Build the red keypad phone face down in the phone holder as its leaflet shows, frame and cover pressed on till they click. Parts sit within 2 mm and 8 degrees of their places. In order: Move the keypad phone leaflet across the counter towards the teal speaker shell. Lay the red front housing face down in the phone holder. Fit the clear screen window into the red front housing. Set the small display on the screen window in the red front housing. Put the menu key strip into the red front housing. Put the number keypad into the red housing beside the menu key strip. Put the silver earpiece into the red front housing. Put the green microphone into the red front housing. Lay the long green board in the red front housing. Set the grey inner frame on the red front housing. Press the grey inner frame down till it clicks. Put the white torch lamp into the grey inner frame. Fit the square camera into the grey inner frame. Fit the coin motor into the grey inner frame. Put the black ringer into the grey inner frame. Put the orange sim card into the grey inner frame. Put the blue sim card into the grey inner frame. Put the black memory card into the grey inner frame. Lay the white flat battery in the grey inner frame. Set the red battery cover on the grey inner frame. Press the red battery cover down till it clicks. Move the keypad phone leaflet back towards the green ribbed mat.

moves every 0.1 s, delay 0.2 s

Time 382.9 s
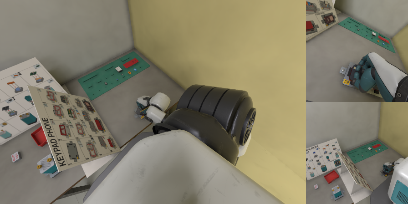C560 R479667331482598487444501583000t517535606i519554608m507544566r490541560l479540554e560622263 E450560

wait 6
Rt500502499i500498499
Rt500499500i500499500
Rt500498500i500502500
Rt500495500i499505500
Rt500497500i499507500m500500501r500500501l500500501
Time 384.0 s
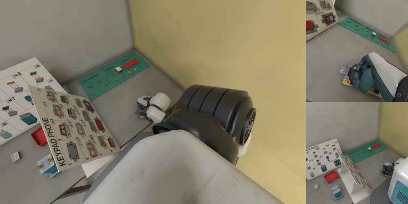C560 R479667331482598487444501583000t517534606i519554608m507544566r490541560l479540554e560622263 E450560

Rt500500501m500499503r500500502l500500502
Rt500501500m500500504
Rt500501500r500500502
R500497501m500500501l500499501
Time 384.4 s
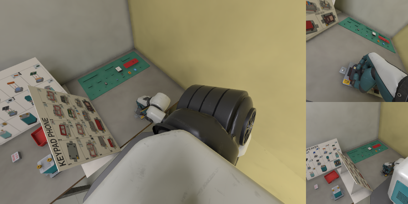C560 R479666331482598487444501583005t517532607i518561608m507543568r490541561l478540555e560622263 E450560

R502492503
R503491503m500500501r500499501
Rm500500503r500500502l501500502
R499498500r500500502
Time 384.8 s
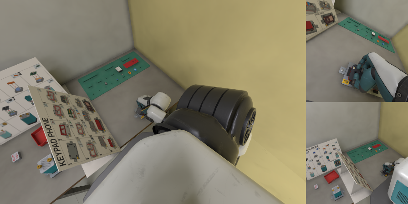C560 R480665332482598487444501583005t517532606i518561608m507543570r490541562l478540557e563620265 E450560

Rr500500502
Rm499500502r500500502l500500501
R494499505t500499500i500501500
R487499516
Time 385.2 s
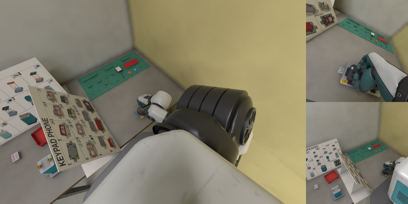C560 R481664332482598487444501583005t517532606i518561608m507543573r490540565l479540559e563620265 E450560

R478499527
R471499536
R466499541500500500500
R465498543
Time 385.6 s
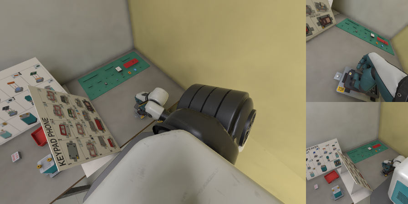C560 R475664340482598487444501583006t517532606i518562608m506543574r490541566l479540559e554625275 E450560

R465498542
R465498542
R465498542
R466498542
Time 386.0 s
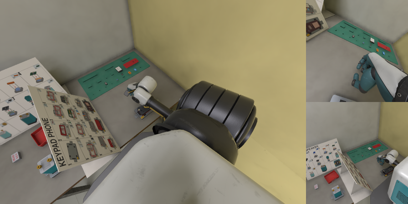C560 R461664357482597486444502583006t517532606i518562608m506543574r490541566l479540559e536628289 E450560

R466499542
R466499542
R466498542
R468498540
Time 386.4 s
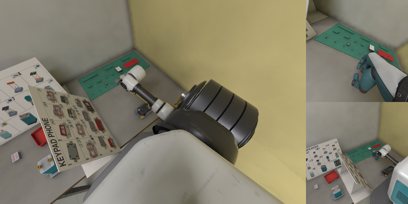C560 R447664376482597486444502583006t517532606i518562608m506543574r490541566l479540559e517625302 E450560

R473501533
R482507522
R491509510
R498506503
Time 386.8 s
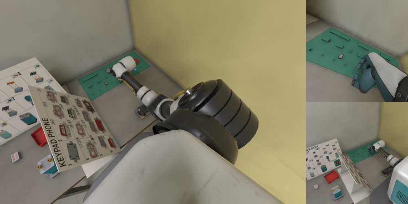C560 R435665391483597486443502582006t517532606i518562608m506543574r490541566l479540559e502617312 E450560

hold
R501499499
hold
hold
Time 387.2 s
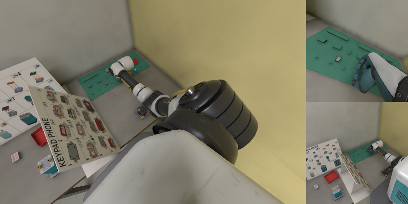C560 R434668393482597486444501583006t517532606i518562608m506543574r490541566l479540559e500616313 E450560

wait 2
R500498498
R501498497
R502497497
hold
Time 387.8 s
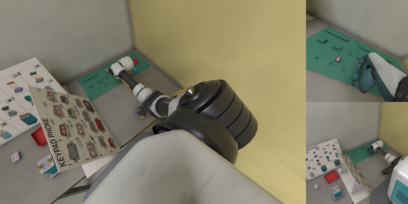C560 R434668393482598487444501583006t517532606i518562608m506543574r490541566l479540559e501617313 E450560

hold
R500499499
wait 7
R500502499
R501505499
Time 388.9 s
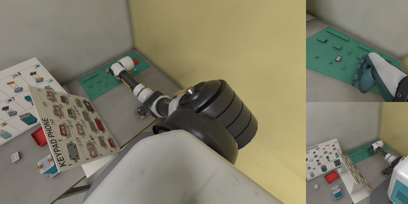C560 R434668393482598487444501583006t517532606i518562608m506543574r490541566l479540559e501617313 E450560

R501504498
hold
hold
Rt500505500i500495500
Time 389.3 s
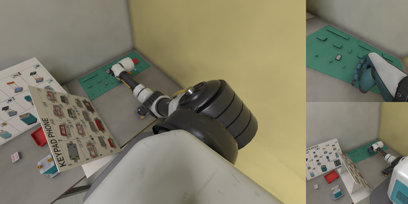C560 R435670393482598487444501583006t517532606i518562608m506543574r490541566l479540559e501617312 E450560

R500498499
Ri501495500
Ri501494500
Rt500501500i501494500
Rt500497500i500499499
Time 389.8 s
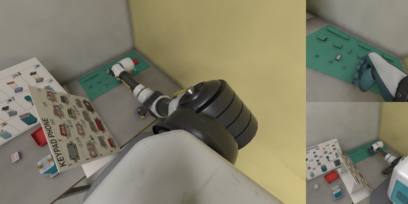C560 R434670393482598487444501583000t517536606i519557608m506543574r490541566l479540559e501617312 E450560

Rt500501498i500498497m500500499r500500499l500500499
Rt501502498m500500497r500500497l500500497
Rt501503499i501496499
Rm500500497r500500497
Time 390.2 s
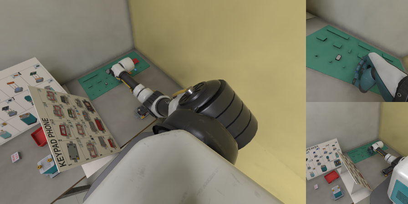C560 R435670393482598487444501583000t517535606i519555607m506543573r490541565l478540559e501617312 E450560

Rt500503499i500497499m500500497r500500497l501501498
hold
Rm500501498r499501498
R500497499
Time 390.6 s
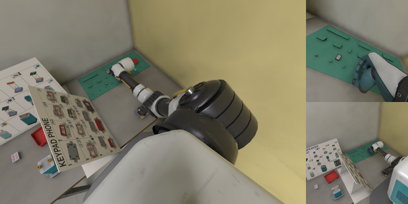C560 R435670393482598487444501583000t518534607i519554608m506543569r490541561l479540555e501617312 E450560

R500490499
R501484497
R505483492
R510487485
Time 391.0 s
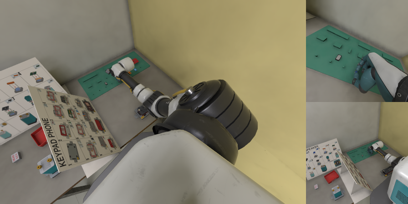C560 R435667393482598487444501583000t518534607i519554608m506544568r490541560l479541555e502617312 E450560

R518491476500499500500
R525496467
R529498461500498500500
R530499458
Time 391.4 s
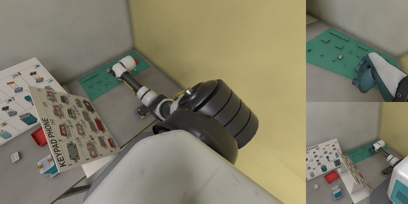C560 R440664386483598487443501582000t518534607i519554608m506544568r490541560l479541555e512623306 E450560

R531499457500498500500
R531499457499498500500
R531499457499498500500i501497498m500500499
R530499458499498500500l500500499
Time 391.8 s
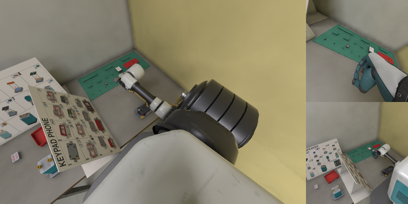C560 R452663369483598487442500581000t518534607i519554608m506544568r490541560l479541555e530628294 E450560

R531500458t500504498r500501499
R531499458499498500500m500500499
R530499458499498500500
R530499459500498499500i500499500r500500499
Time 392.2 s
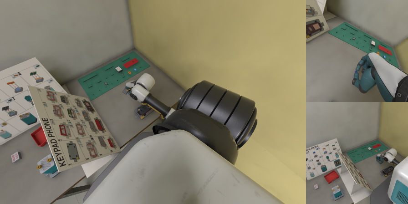C560 R465663352483598486440501580000t518537606i520553607m506544567r490542560l478541554e548627282 E450560

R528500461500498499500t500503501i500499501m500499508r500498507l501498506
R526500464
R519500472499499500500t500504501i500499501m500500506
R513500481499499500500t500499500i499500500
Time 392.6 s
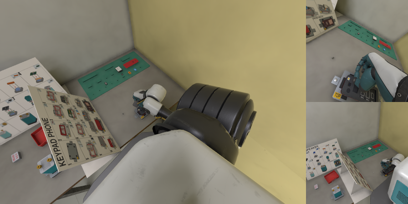C560 R477663335484598486438501578000t518539606i520552607m506543571r490540563l479539557e563620269 E450560

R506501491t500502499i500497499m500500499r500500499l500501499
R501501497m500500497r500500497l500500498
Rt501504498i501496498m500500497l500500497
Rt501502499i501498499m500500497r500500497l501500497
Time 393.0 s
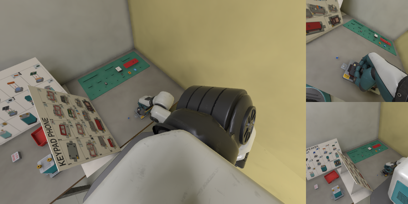C560 R483664328484598485437501578000t517539606i519551608m506543573r490540566l479539559e568617266 E450560

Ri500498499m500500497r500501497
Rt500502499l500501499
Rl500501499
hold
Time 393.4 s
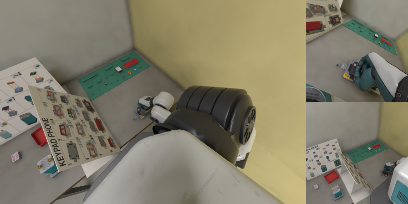C560 R483664328484598485437502578000t518540606i519551608m506543569r490540562l479539556e568617266 E450560

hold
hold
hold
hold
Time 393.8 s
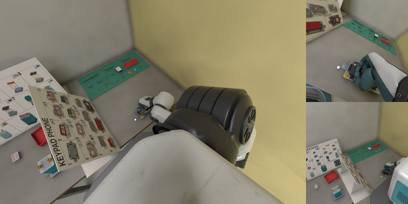C560 R483664328484598485437502578000t517540606i519551608m506543569r490541561l479540555e568617266 E450560

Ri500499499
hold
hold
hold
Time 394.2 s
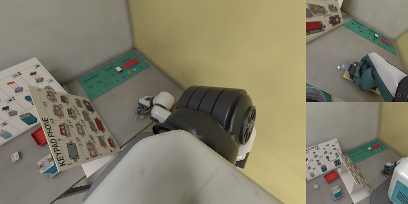C560 R483664328484598485437502578000t517540606i519551608m506543569r490541561l479540555e568617266 E450560

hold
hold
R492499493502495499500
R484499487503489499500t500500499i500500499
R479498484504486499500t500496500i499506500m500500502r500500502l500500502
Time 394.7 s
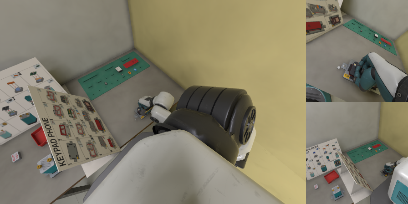C560 R482664327485598486435501576000t517540606i519551608m506543569r490541561l479540555e566618264 E450560

R480498484504486499500t500493500i499510500m500501504
R481500484503487499500t500493500i499510500r500500502
R482502485503487499500i499506500m500500502r500500502l500500502
R487506489502491499500m500500502r500500502
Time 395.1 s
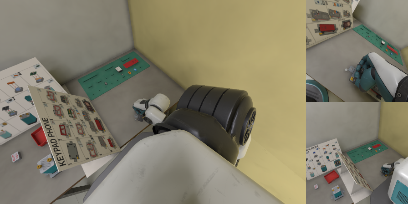C560 R475664322488599488423498564002t517535606i518559607m506544571r490541563l478540557e554624255 E450560

R493510494501496499500r500500502
R497513498l500500501
R499512500m500500501
R499507500l501499501
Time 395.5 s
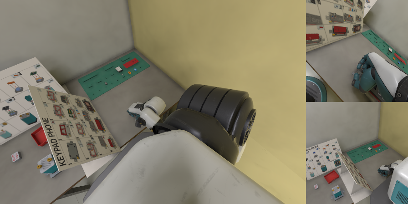C560 R471667318491599490417498555007t517532606i518563607m506544574r490541565l478540558e548625251 E450560

hold
hold
hold
hold
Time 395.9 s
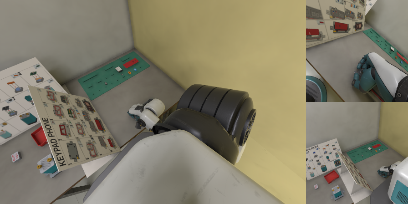C560 R471670318491599490417498555007t517532606i518563608m506544574r490541566l479539560e548625251 E450560

hold
R498500501
R497500501
hold
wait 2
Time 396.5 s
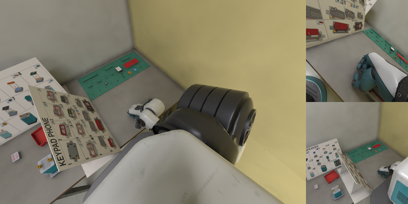C560 R471670318491599490417498555007t517532606i518563608m506544574r490541566l479539560e547625251 E450560

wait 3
R499502499500499500500
R500505499
R500505499
R500503500
